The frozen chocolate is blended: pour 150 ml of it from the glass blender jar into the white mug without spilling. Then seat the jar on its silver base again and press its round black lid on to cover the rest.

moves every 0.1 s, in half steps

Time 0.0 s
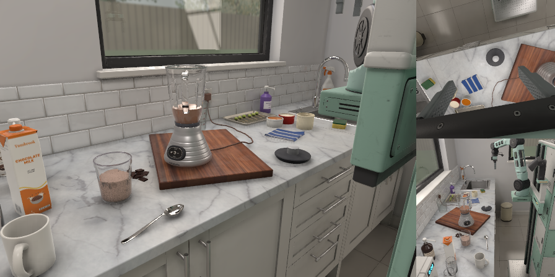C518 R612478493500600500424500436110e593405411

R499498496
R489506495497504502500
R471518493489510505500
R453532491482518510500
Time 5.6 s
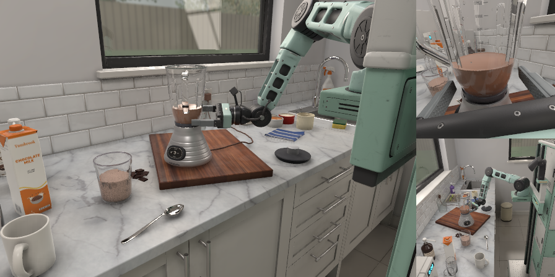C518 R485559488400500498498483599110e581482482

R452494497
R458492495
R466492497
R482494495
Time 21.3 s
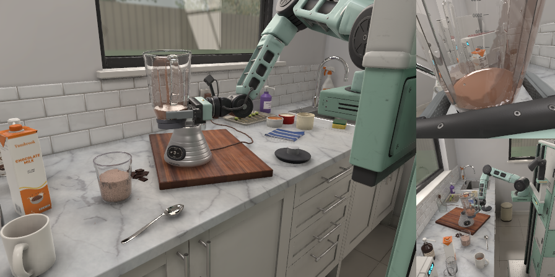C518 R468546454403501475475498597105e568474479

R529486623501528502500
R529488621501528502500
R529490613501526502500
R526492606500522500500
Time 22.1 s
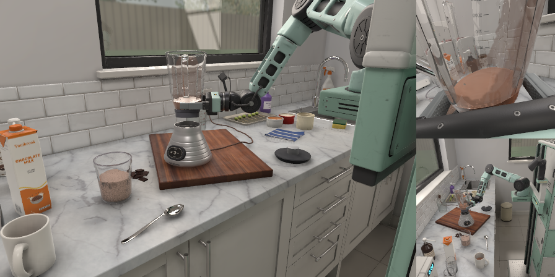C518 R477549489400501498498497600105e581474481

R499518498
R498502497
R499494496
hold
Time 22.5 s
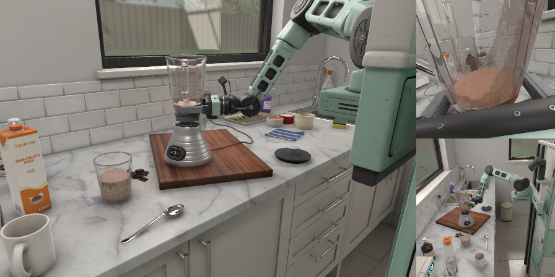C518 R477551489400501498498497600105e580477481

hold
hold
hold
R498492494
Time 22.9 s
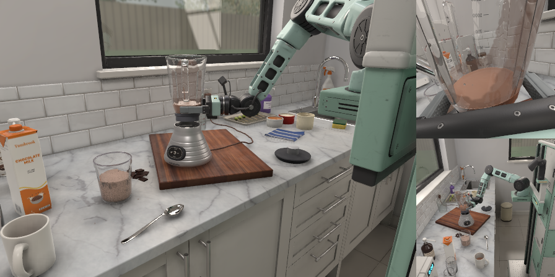C518 R477551489400501498498497600105e580477481

hold
hold
hold
hold
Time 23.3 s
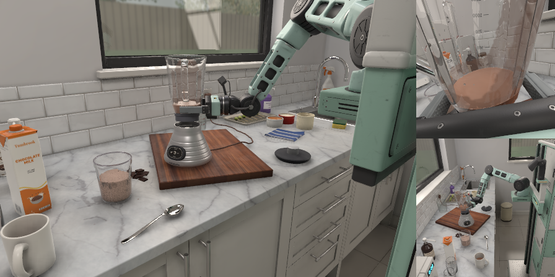C518 R477551489400501498498497600105e580477481

hold
hold
R501500497e493504500
R501506497
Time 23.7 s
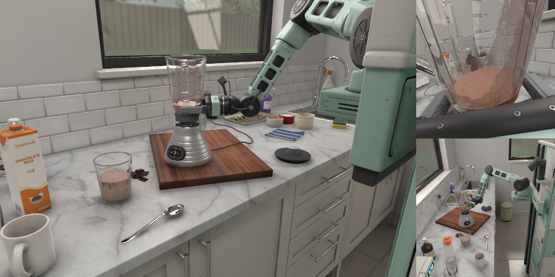C518 R477551489400501498498497600105e580477481

R500510500
R501506502
R499504503503500501500
R501504502
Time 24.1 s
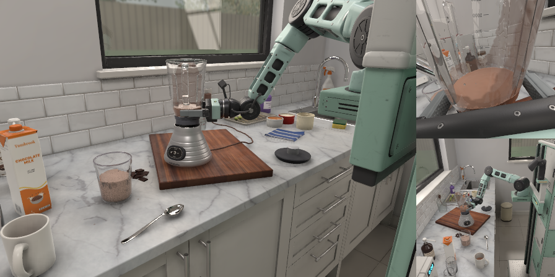C518 R477554490400501498498496600105e579480482

R499504498507500500500
R501504494510500500500
R500504493513500501500
R502506492513500501500
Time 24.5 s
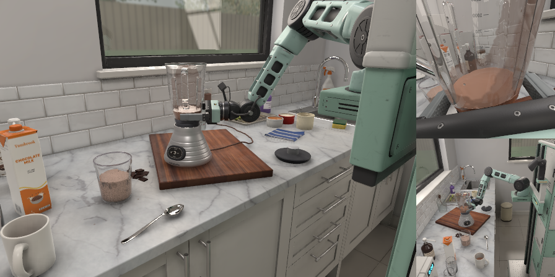C518 R477556489400502498498491600105e578481482

R500506490511500502500
R500506490511500502500
hold
R499498496
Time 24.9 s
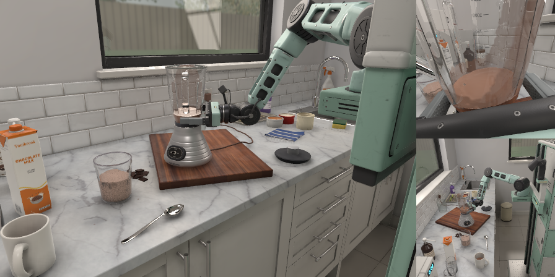C518 R477558488400501498498483599105e578483482

hold
hold
hold
hold
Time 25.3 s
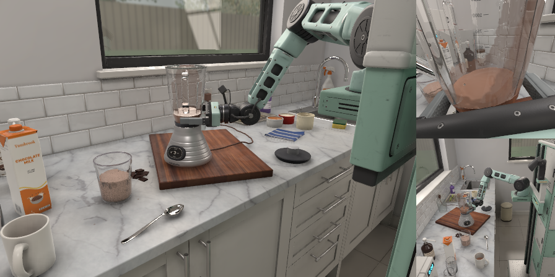C518 R477558488400501498498483599105e578483482

hold
hold
hold
hold
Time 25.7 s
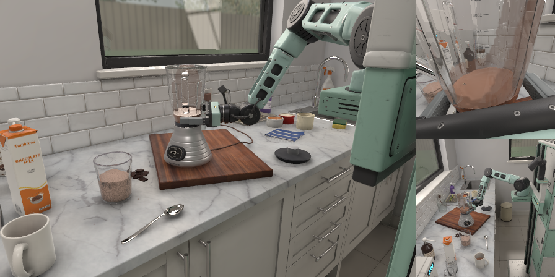C518 R477558488400501498498483599105e578483482

hold
hold
hold
hold
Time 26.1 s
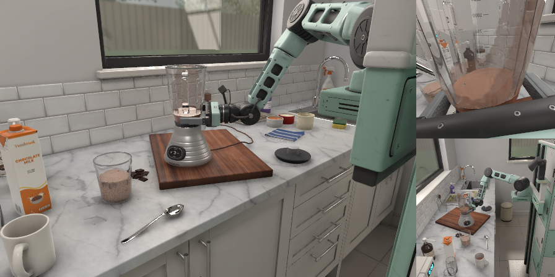C518 R477558488400501498498483599105e578483482

hold
hold
hold
hold
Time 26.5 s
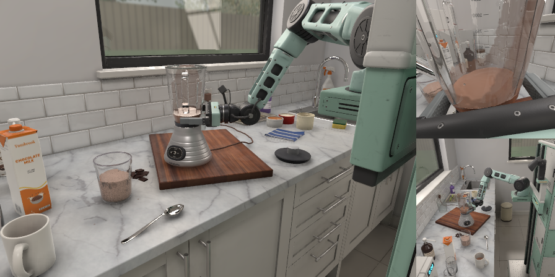C518 R477558488400501498498483599105e578483482

hold
hold
hold
hold
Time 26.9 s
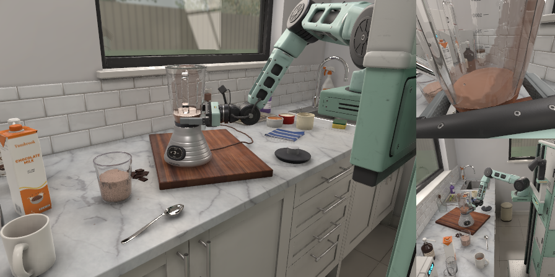C518 R477558488400501498498483599105e578483482

R499494496
R499480496
R501460494
R499436491499500503500
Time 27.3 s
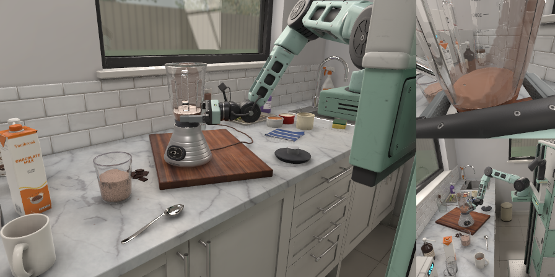C518 R477555488400502498498484599105e578481482

R497428485
R489446456501496502500
R483468426500490500500
R478486394500478500500
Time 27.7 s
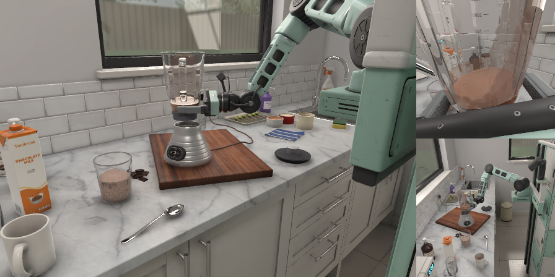C518 R475547478400502494494483598105e578473480

R478492379498472501500
R478498372499466503500
R477500368498466501500e448504492
R478502369497466499500
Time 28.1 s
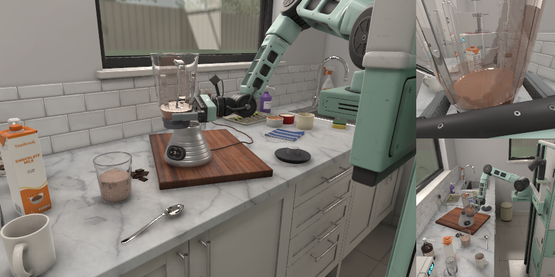C518 R471547458403501475476483595105e571473479

R479500371494466499500
R481504373491466497500
R479504371484466494500
R481506373480466489500
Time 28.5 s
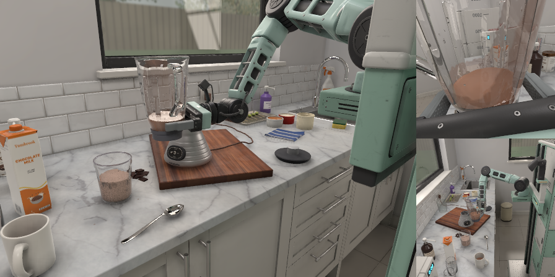C518 R467549433411502454454489588105e560475477

R481506377478466489500
R483508380478468486500
R483510383478470486500
R485510386479470483500
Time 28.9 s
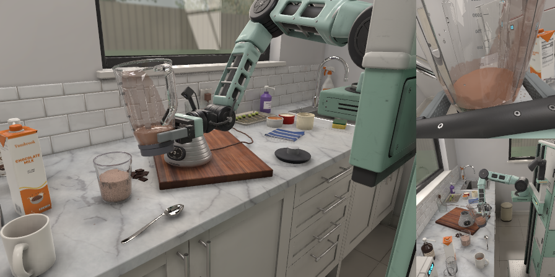C518 R463552408425501434434509575105e547479473

R486510388480470482500e425518462
R486512391482470481500e425516457
R486512391482470481500e424518453
R486514395483472478500
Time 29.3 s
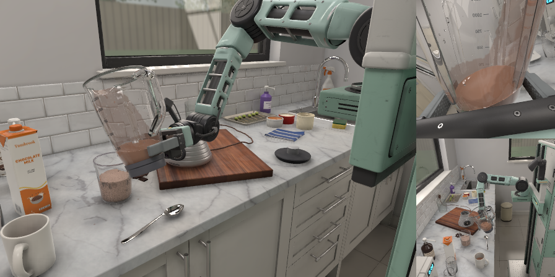C518 R460555389438501421424525560105e532483465

R488514397483472478500
R489516399484472477500
R488516401487472477500
R489516403489472476500
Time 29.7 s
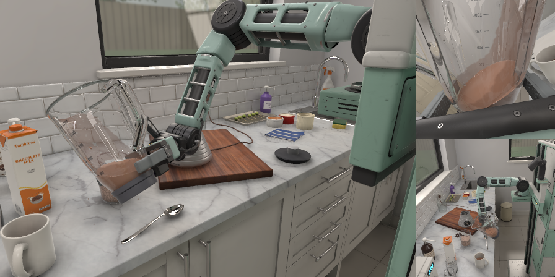C518 R457560367457501410420547539105e519488454

R488518404489474476500
R490518415490478478500
R492516425491480480500
R495510443494484485500
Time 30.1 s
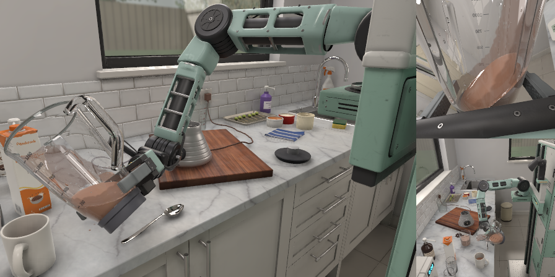C518 R455564353470501405424561524105e508493441

R495506457496488491500
R497500475498494497500
hold
hold
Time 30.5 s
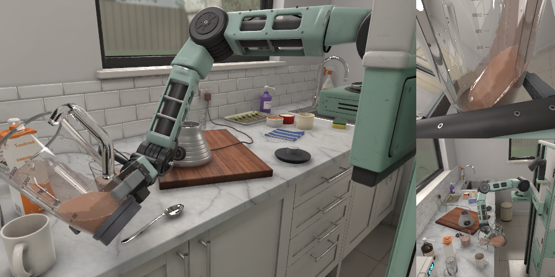C518 R454566347476501403427565519105e504495436

hold
hold
R502494499501500504500
R503494501
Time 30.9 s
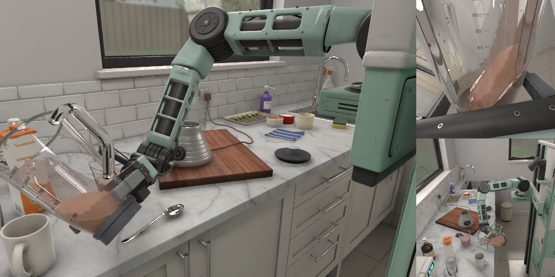C518 R454566347476501403426565519105e505495436

hold
hold
hold
hold
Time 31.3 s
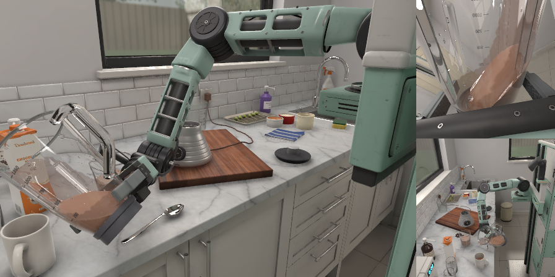C518 R454566348476501403426565519105e505495437

hold
R504494499498500497500
R506494498497500488500
R508494497495500482500
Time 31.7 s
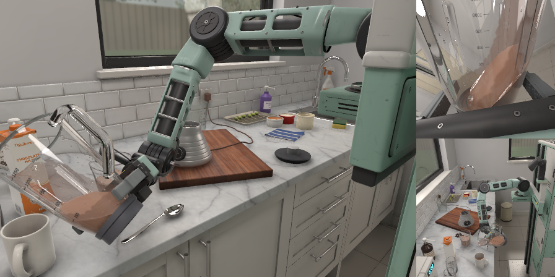C518 R455566348476501403431570518105e505495437

R507492495495500479500
R505492497494500477500
R503492498493500476500
R502494499491500477500
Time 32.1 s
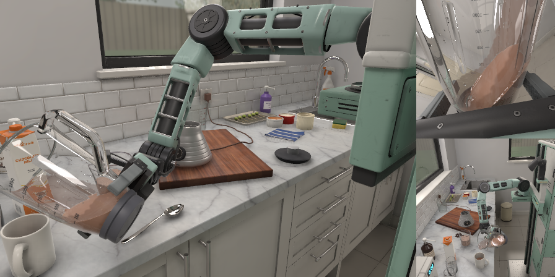C518 R456566347476501403443580515105e504494436

R500494500494500480500
R498494501494500485500
R498492501497500488500
R499494498496500491500
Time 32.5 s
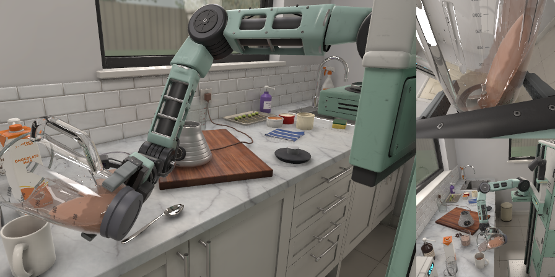C518 R455566348476500403456589511105e504494435

R499494498498500494500
R499494498497500495500
R497492499498500497500e496490491
R499492498498500497500e496490491
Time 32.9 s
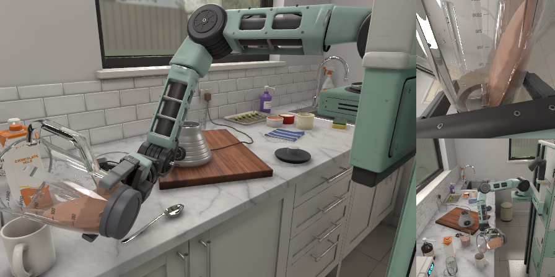C518 R454566348476500403462592509105e503494434

R499494498499498496500e497490492
R500494500
R498494501499500498500
R497492499497502499500
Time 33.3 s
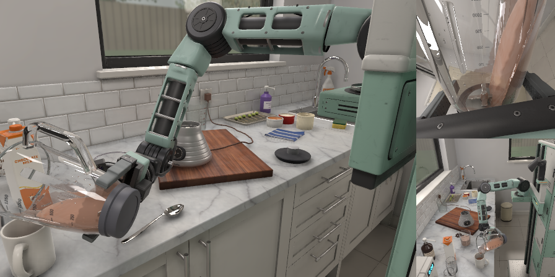C518 R454566348476500403466594508105e503493433

R499494498499500498500
hold
R500494500501500502500
hold
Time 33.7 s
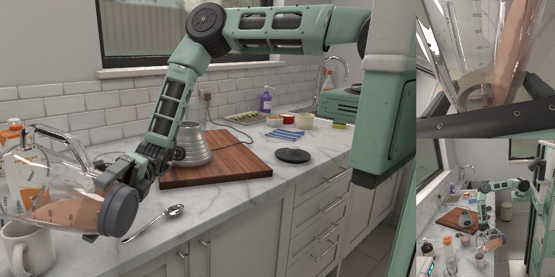C518 R454566348476500403469595508105e503493433

R500492500498500501500
hold
hold
hold
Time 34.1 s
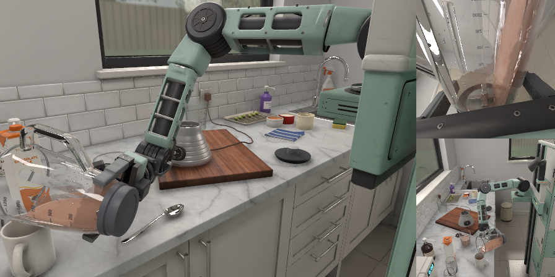C518 R454566348476500403470595507105e503493433

hold
hold
hold
hold
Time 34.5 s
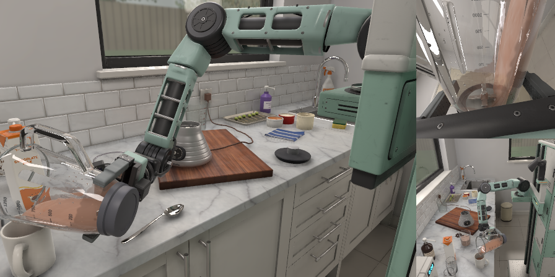C518 R454566348476500403470595507105e503493433

hold
hold
hold
hold
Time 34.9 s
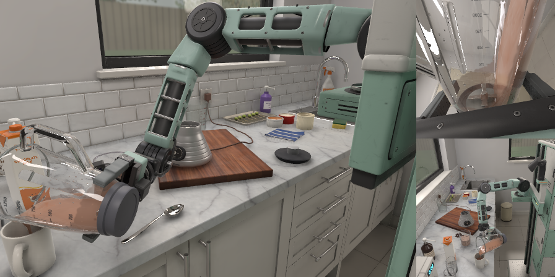C518 R454566348476500403470595507105e503493433

hold
hold
hold
hold
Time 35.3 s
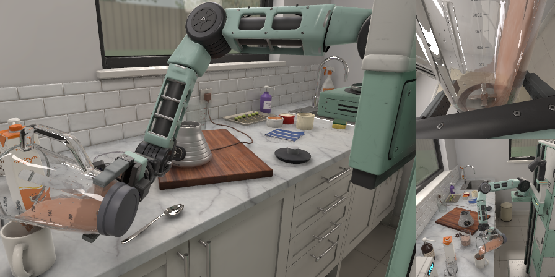C518 R454566348476500403470595507105e503493433

hold
hold
hold
hold
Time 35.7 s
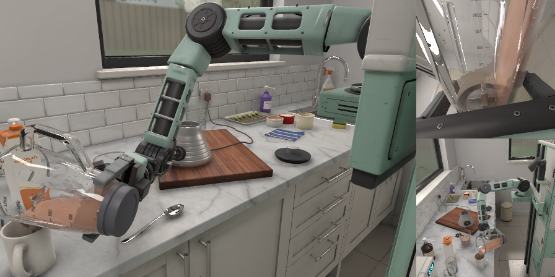C518 R454566348476500403470595507105e503493433

hold
hold
hold
R505494497503500515500
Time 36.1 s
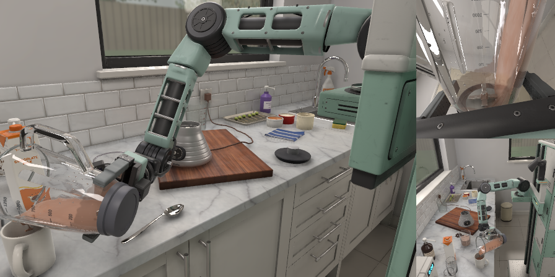C518 R454566348476500403469595507105e503493433

R509494496505500525500
R512494497508500533500
R511494498507500532500
R508494497507500532500
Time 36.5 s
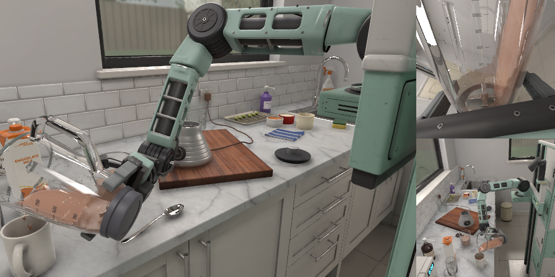C518 R455566348476500403452587512105e503493434

R505494497508500529500
R503494498506500527500
R502492499504500524500
R500494500504500524500
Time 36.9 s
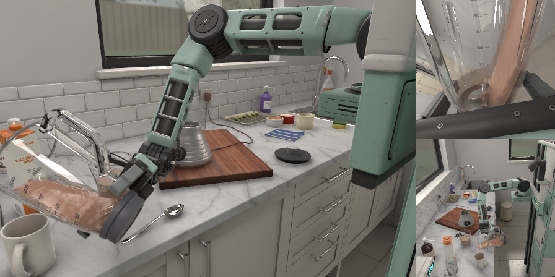C518 R456566347476500403441579515105e504494435

R500494500506500523500
R497494499506500523500
R497494499505500521500
R496494501505500521500
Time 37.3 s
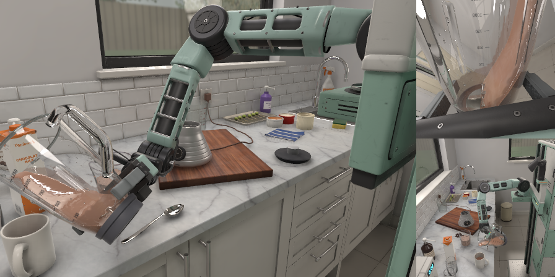C518 R455566348476501403430569518105e504494436

R496494501506500523500
R493492500504500524500
R493492500504500524500
R493494500505500521500
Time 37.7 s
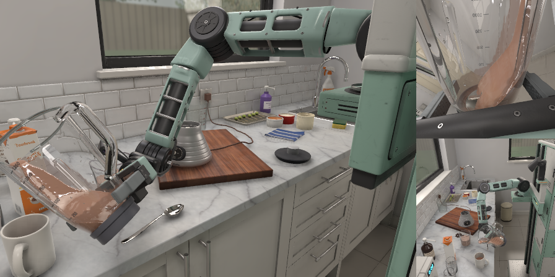C518 R453566348476501403421559520105e505495436

R491494501505500521500
R489494502505500521500
R489494502503500522500
R488494503505502521500
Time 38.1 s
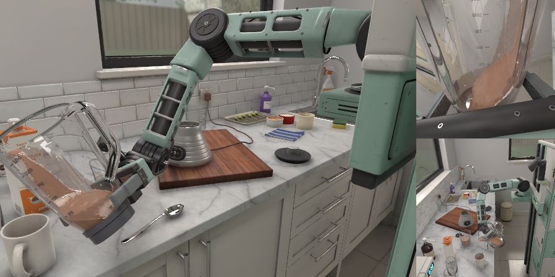C518 R451566349476501403414546522105e505496436

R487494502505500521500
R485492503505500521500
R486492505505500521500
R493486522504508519500
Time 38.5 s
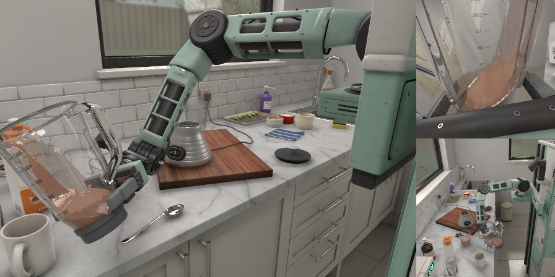C518 R448566350475502403409533524105e505497436

R501480543505514518500
R511470573504522517500
R516464594505526514500e556462575
R521462609505530514500e569462583
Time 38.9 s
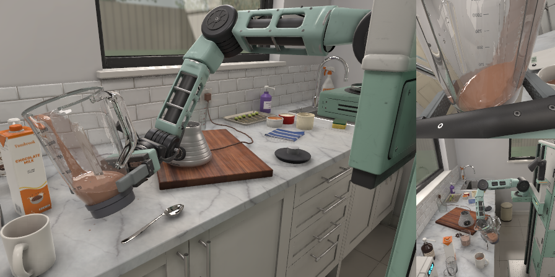C518 R450561364461502408411523539105e512493447

R525462614506532515500e574464580
R526464616507534514500
R523466615507534514500
R523468618508534512500
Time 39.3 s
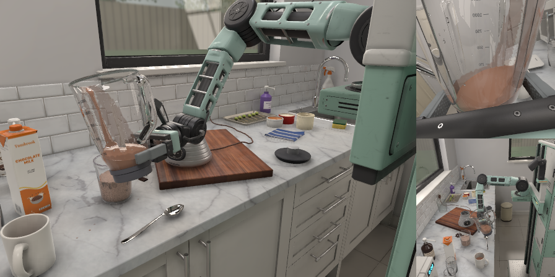C518 R454556384443502418419513557105e528486462

R525470618508532512500
R525470618508532512500
R527472620510534510500
R524474620508534509500
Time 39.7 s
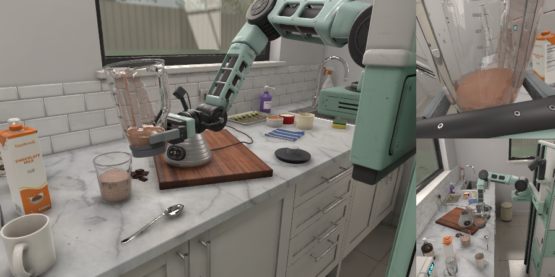C518 R459551411424502435435502576105e545481473

R525476618507534507500e574474527
R525478621506534505500
R527480620505534504500
R526480623504534502500
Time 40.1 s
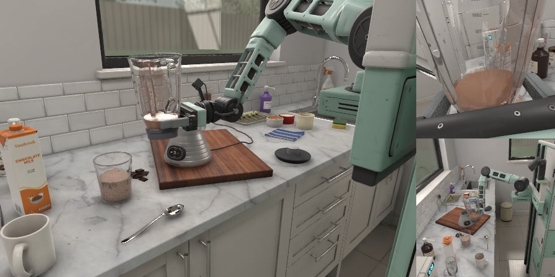C518 R464548435411502454454497589105e560477477

R526482623501534502500
R527484624498534501500
R528486622498534501500
R529486623500534500500
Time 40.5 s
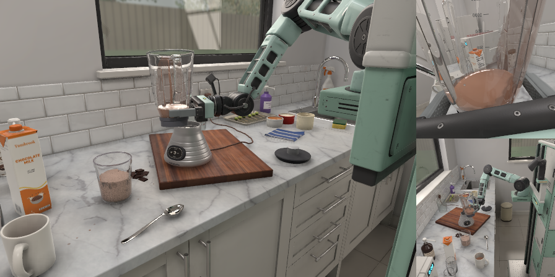C518 R470546459403501476476497597105e572475480

R529486621500532500500
R528488619500532500500
R526492613501528502500
R522498589501520502500
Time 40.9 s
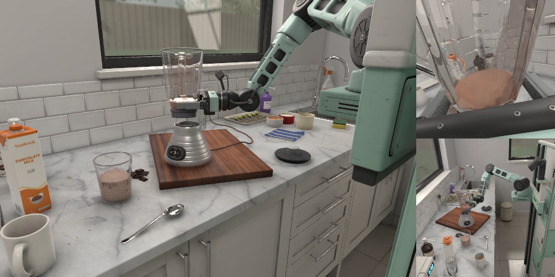C518 R475546480400502494494497600105e581474481

R516506566
R508516533500504500500
R502524513
R501518497
